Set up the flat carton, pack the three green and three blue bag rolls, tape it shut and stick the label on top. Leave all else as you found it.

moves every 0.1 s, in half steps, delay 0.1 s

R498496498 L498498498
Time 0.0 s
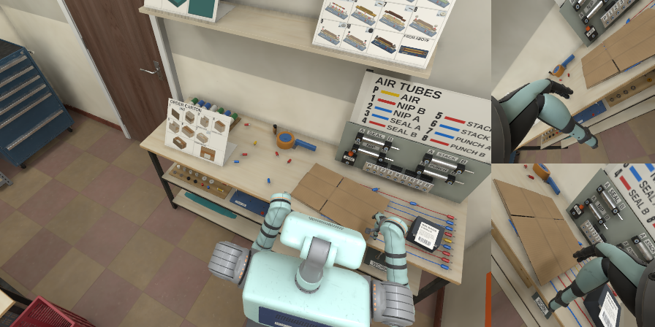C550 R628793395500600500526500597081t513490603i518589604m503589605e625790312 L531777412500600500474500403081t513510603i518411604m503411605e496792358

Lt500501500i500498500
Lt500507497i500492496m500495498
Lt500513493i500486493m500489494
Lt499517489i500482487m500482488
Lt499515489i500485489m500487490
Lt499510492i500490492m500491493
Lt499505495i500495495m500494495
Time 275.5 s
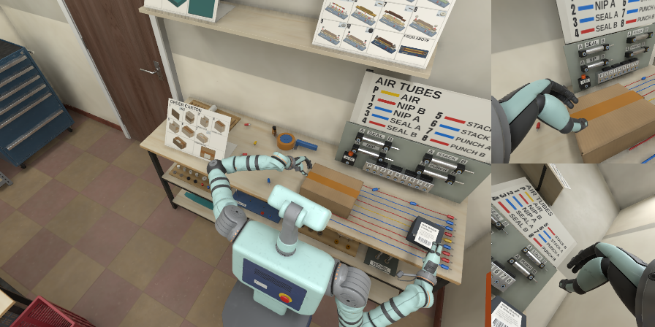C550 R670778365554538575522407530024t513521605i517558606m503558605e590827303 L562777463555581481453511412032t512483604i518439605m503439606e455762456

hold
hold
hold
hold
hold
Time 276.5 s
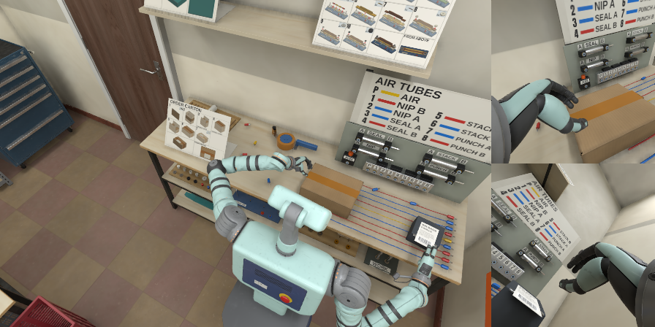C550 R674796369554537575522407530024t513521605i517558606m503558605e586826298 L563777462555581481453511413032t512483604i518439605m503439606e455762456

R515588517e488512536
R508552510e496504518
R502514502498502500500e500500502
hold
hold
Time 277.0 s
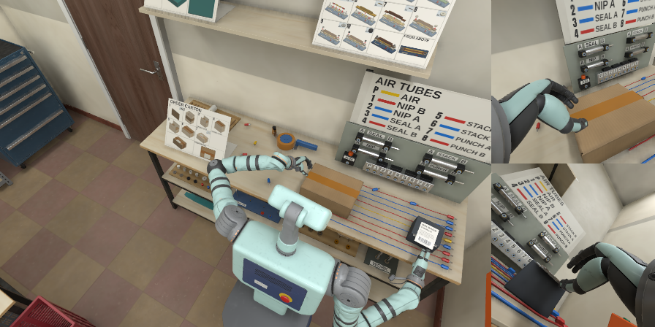C550 R676811372555537575522407530024t513521605i517558606m503558605e583828304 L563777462555581481453511413032t512483604i518439605m503439606e455762456

hold
hold
R500498500 L500498500
R500498500
L500498498
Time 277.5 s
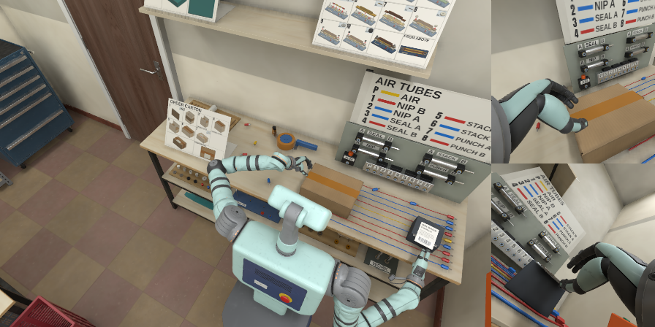C550 R677811372555538575522407530024t513521605i517558606m503558605e583828304 L563777462555581481453511412032t512483604i518439605m503439606e455762456

hold
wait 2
R509502518
R517508538
R518508542
R519508539500502500500
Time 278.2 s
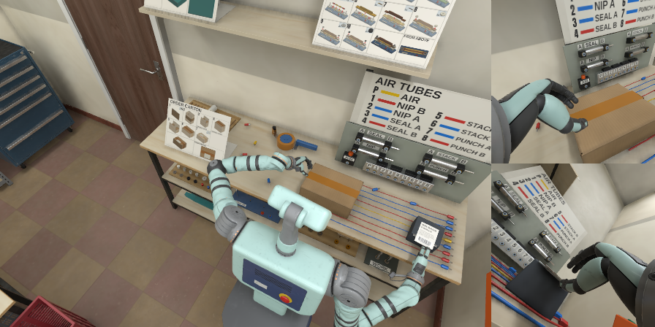C550 R679812377555538575522407530024t513521605i517558606m503558605e586829307 L563777462555581481453511413032t512483604i518439605m503439606e455762456

R516504530
R512498521
R511496517
R511496517
R506498509
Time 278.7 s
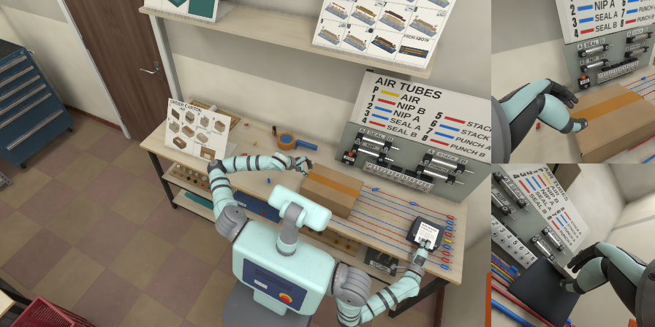C550 R683814385555537574522407530024t513521605i517558606m503558605e590829315 L563777462555581481453511413032t512483604i518439605m503439606e455762456

hold
R498496498
hold
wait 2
Rt500506500i500494500m500495500
hold
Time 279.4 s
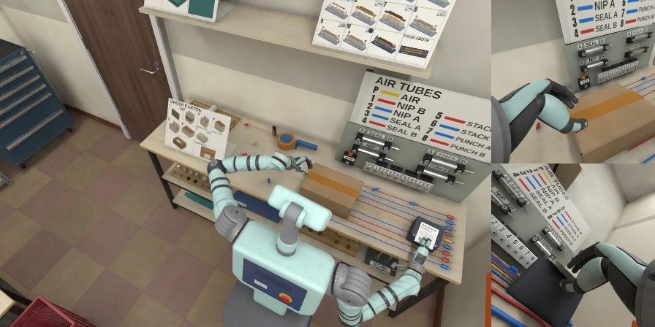C550 R684814386555538574523407530024t513521605i517558606m503558605e591829315 L563777462555581481453511413032t512483604i518439605m503439606e455762456

Rt500506500i500493500m500495500
Rt500506500i500493500m500495500
Rt500505500i500493500m500495500
Rt500506500i500493500m500495500
Rt500506499i500493499m500495500
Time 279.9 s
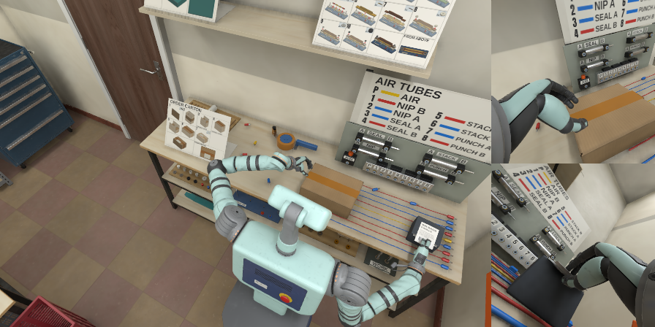C550 R684814386555538574523407530008t513529605i517548606m503551605e591829315 L563777462555581481453511413032t512483604i518439605m503439606e455762456

Rt500506500i500497499m500495500
Rm500495500
Rt500502499i500495499m500499500
Rt500504498i500493498m500499499
hold
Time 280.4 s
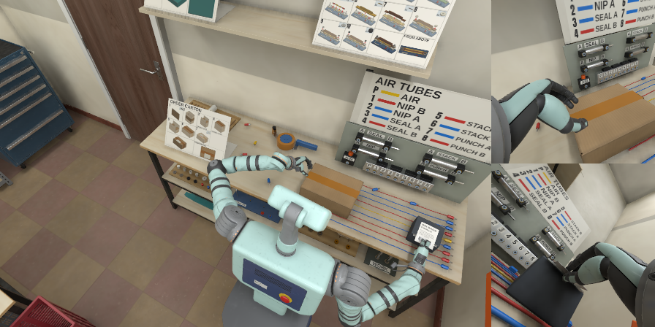C550 R684814386555538574522407530000t513533606i518546606m503546606e591829315 L563777462555581481453511413032t512483604i518439605m503439606e455762456

hold
R495490495i499495498e503498486 L497502516500502500500
R492480490e506496473 L493506533500506500500
R489466483e508492459 L492506539500508498500
R484446478e515486446 L491504535502506498500
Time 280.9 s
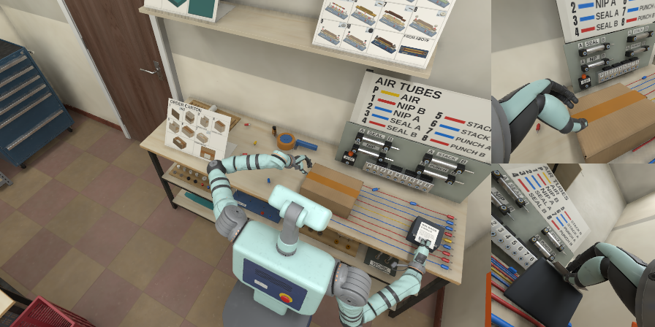C550 R684812386555538574523407530000t513534605i518544606m503546605e592829313 L563778466554581479451511414032t512483604i518439605m503439606e454763455

R486430481e533476431 L494502521
R484422489500496500500e554460417
R462424515498482498500e562452427
R436432542496466497500e558458455
R418452563494454499500e552470486
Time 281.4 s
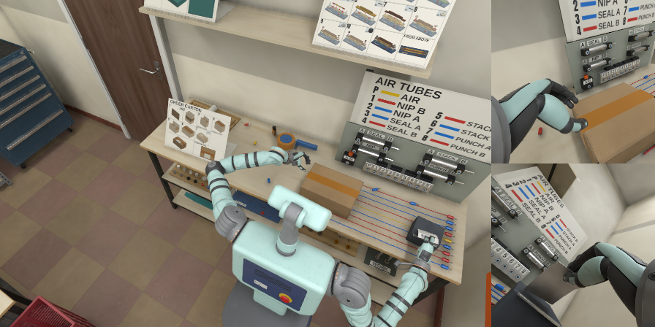C550 R678795384551538577520408532000t512534604i518543605m503546605e603820293 L562779471554581479449512415032t512483604i518439605m503439606e453763455

R407468575492446498500e551480512
R404474578492442498500t502504499i500498500m500499499
R404476578490442498500
R404474578490442498500
R404476578492442498500
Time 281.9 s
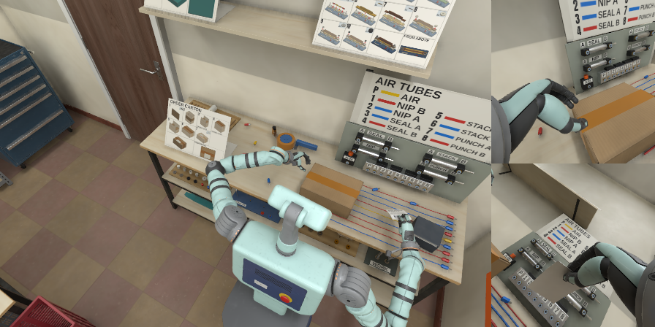C550 R652786404510545589500411545000t513534604i518544606m503545605e618813295 L562779471554581479449512415032t512483604i518439605m503439606e453764455

R406476579492442498500
R406474581492444498500
R403474582492444498500
R401474582492442498500
R403472582492442498500
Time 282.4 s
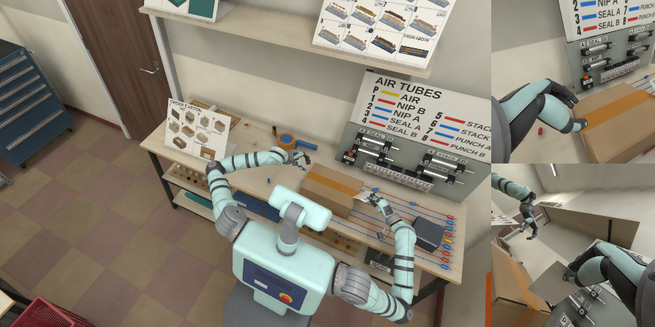C550 R625781427465552578474415545000t513534605i518543606m503545605e633807319 L562779471554581479449512415032t512483604i518439605m503439606e453763455

R403472582493444496500
R401474584493444496500
R407474577492448498500
R440480545496468499500
R477488514500488498500
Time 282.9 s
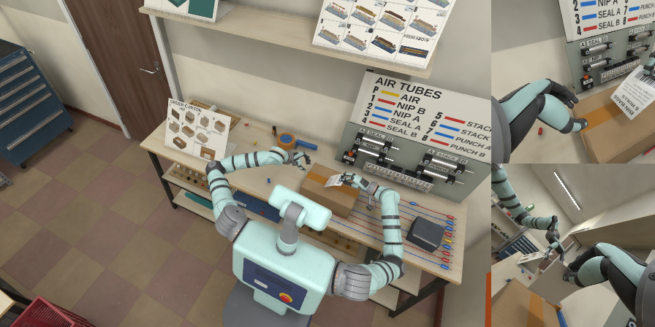C550 R598777449433558546452419533000t513534605i518543606m503546605e634796356 L562779472554581479449512415032t512483604i518439605m503439606e453763455

hold
hold
hold
hold
R497520495 L515518489
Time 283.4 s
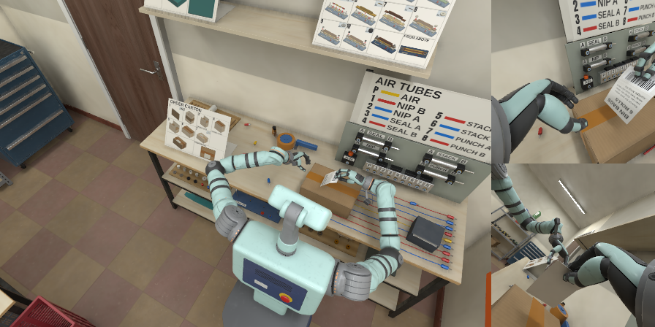C550 R595775451431559542449419530000t513534605i518543606m503546605e633794360 L562779471554581479449512415032t512483604i518439605m503439606e453763455

R496544491 L533536478
R496550489 L540542474498498500500
R498546491498500500500 L536538475
R499538494 L520522482
R501528494498500498500
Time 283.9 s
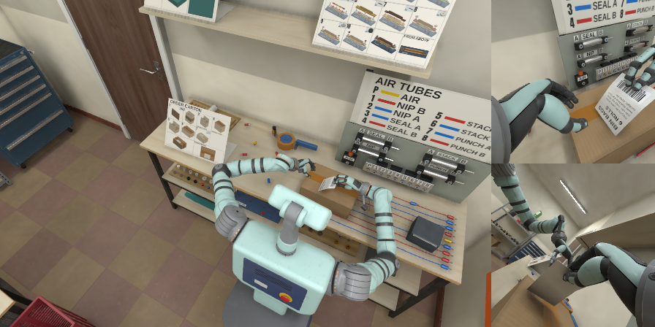C550 R595786449431559542449419531000t513534605i518543606m503546605e630800357 L570788467554581478450511414032t512483604i518439605m503439606e460771455

R508526491499500496500
R515526489499500496500
R517526489497500495500 L500496498
R515528489497500495500
R510528492499500496500
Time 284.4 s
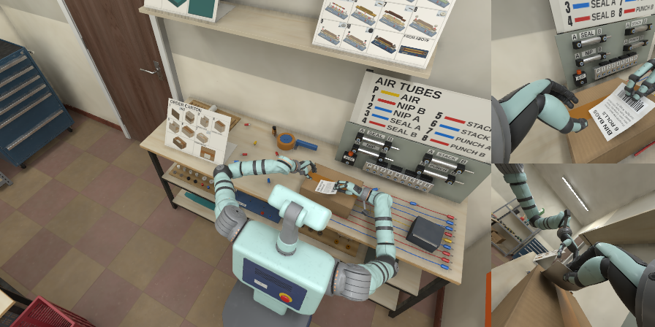C550 R598795447433562541447422532000t513534605i518543606m503546605e630802355 L570789466555581478450511414032t512483604i518439605m503439606e461771455

R507524493499500496500 L503500496
R503512495 L519512488
L536524475
L545530470
L545532470
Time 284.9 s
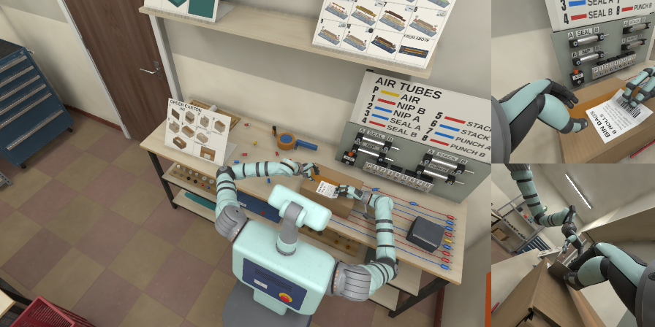C550 R599801446434564540445423533000t513534605i518543606m503546605e630803353 L574792464555581478449511414032t512483604i518439605m503439606e466774455

L540530474
L531528478
L517522485
L505520495
L498518498
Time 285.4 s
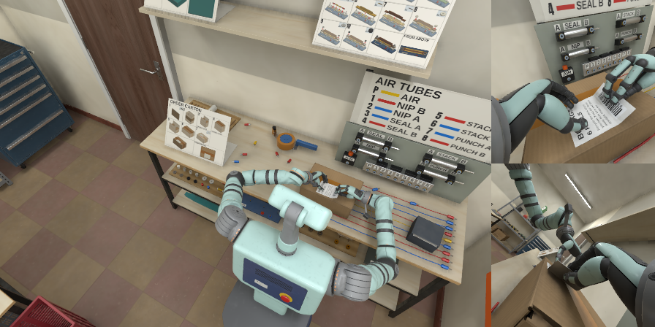C550 R600801446434564540445423533000t513534605i518543606m503546605e630803353 L585801458554581478449511414032t512483604i518439605m503439606e476782453

L496516499
L498514500m500499500
hold
hold
hold
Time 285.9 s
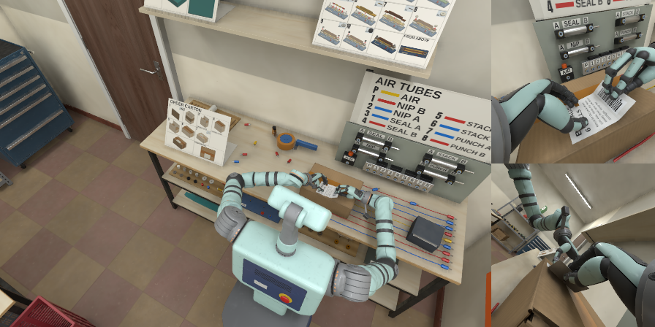C550 R600800446435564540445423533000t513534605i518544606m503545604e630803353 L585804457555581479449512415031t514482604i518439605m504438605e475784452

Lt498502501
Rt500501500i500499500 Lt497502501m498500500
Rt500499500i500501500m500501500 Lm498500501
Rt500498500i500502500m500502500 Lt496502501
Rt500498500i500503500m500503500 Lm498500501
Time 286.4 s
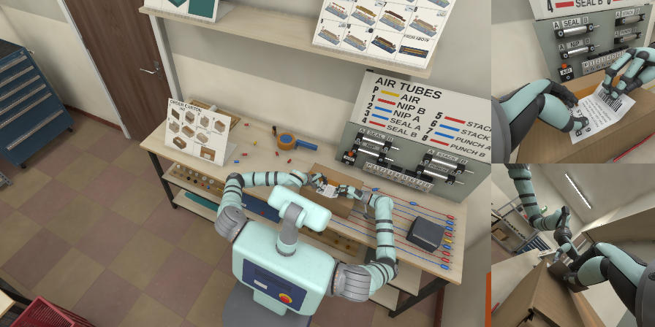C550 R599801446435564540445423533000t513533605i518543606m503545604e630803353 L585804457555581478449512415031t515482604i518439605m504438605e475784452

Rt500498500i500505501m500503500 Lt495503501
Rt500495499i500510500m500506500 Lt495503500
Rt501493500i500514501m500506501
R500498500t501493499i500511500m500504501 Lt495504500
Rt501495499i500504499
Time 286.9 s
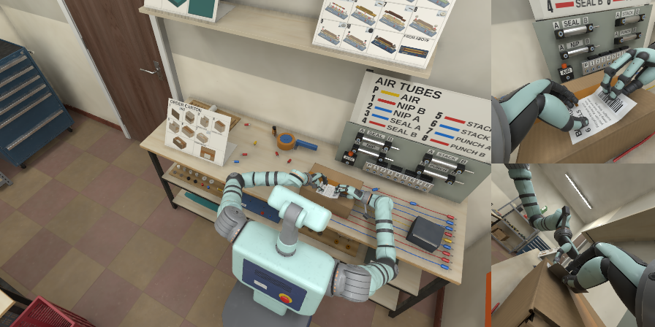C550 R599801446435564540445423533010t512528605i517549606m503551605e630803353 L585803457555581478449512415031t514482605i518439605m504438605e475784452

R502498498t501497499 Lt494504500
R514498491i500498499
R528496483 Lm498499501
R537492477t501500500 Lt493504500
R542488476
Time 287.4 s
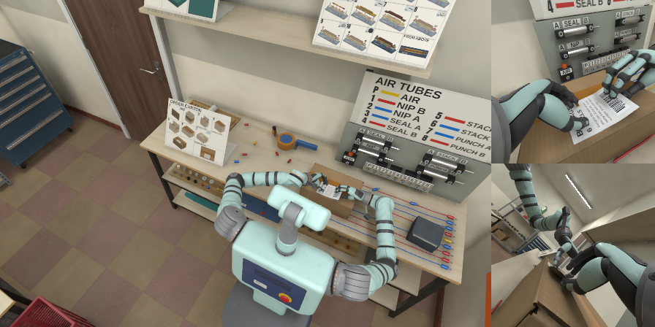C550 R601801445434564540445423533017t513524604i517553605m503553605e630803352 L585804457555580478449512415031t515483605i518439605m504439605e476784452

R542472476t500500501 Lt492503499
R530462482t499502501e527474489 L498512500t492503499
R514472493 Lt492504499
Lm499499502
Lt492503500
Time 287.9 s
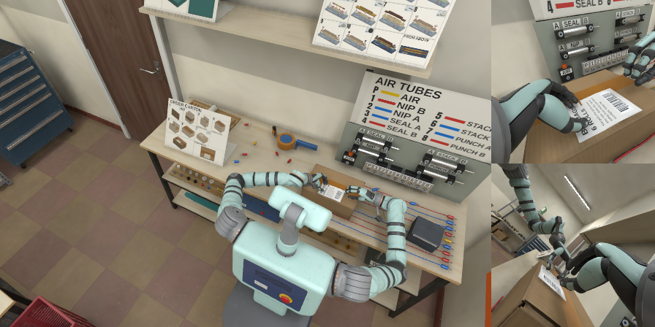C550 R610795440435564540445423533016t513525605i517553605m503553605e636799348 L585803457555581479450512414032t514483604i518439605m503439605e476784452

R498498500 Lt495502500i500501500m500499501
Lt498495499i500504499m500501500
R493496507496500497500t500504500i500498500m500497500 Lt500490499i500507499m501503500
R457488538488498481500t500506500i500495500m500495500 Lt499489499
R418484569480498467500t500506500m500495500 Lt499491499m500504500
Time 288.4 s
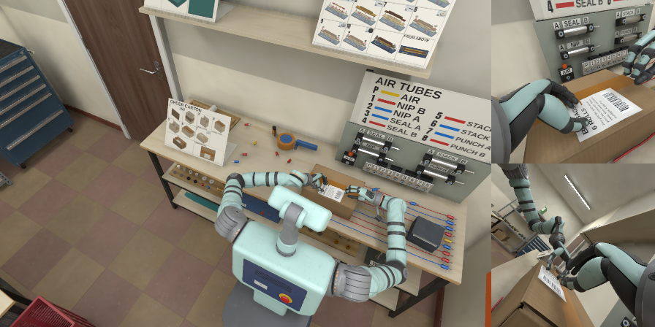C550 R609795440435565539444424534014t513526605i517553605m503552605e636798349 L585804457555581479450512414028t514481604i518442605m504438604e475784452

R401508574479500465500t500506500i500495500m500495500 Lt499498499i500499500m499502500
R404534560484500470500t500506500i500495500m500494500 Lt499503500i500497500
R440536533491500482500t500506500i500495500m500494500 Lt499505501i500496501m499500501
R478530510i500495500 Lt499505501
R496528501t501512496i500493497m501496498 Lt499504501i500502500m498503501
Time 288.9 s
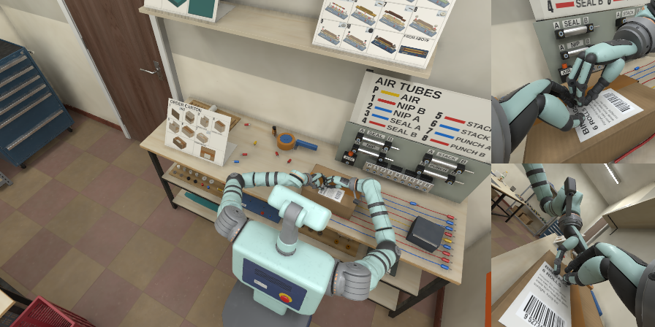C550 R589799455453584527427446543000t513534605i517546606m503545606e632791366 L585804458555581479450512415020t514474603i518443604m505440604e476784452

R502526498t502519492i499487495m501494497 Li500503500
R512520490t503523488i499483492m501492495 Lt499504501
R523514486t506532478i497474485m501487492 Li500502500m499503501
R532510482t506532478i497472484m501484491 Lt499503501
R537510479t506527483i499477487m501485492 Lt499503501
